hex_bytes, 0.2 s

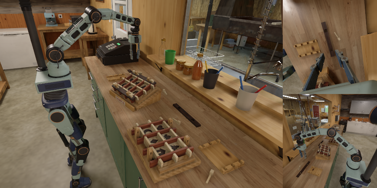R -47 459 1487, 0 100 0, 92 0 40, 45. Base. Camera 650, 1 49 87, 100 -2 0

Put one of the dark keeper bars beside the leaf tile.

800800800800800800AB98008F0800
